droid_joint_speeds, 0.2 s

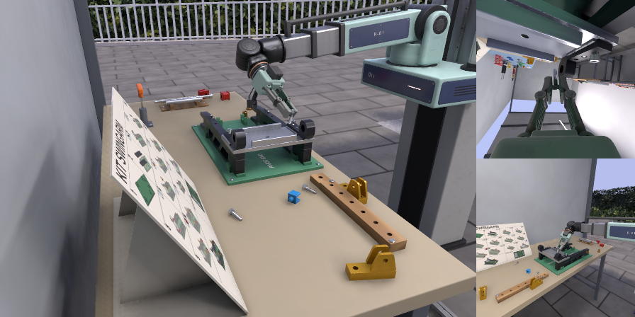R joints 1 84 69 69 56 -99 65, 599 175 949, -20 82 -54, -92 -34 -18, 12. Torso joints 642. Base. Camera 1010 989 1237, -28 -86 -43, -95 32 -3

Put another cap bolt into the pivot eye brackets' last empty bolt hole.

[0.06, -0.11, -0.021, -0.021, 0.14, -0.11, 0.44, 1.00, 0.000, 0.000, 0.000, 0.00]
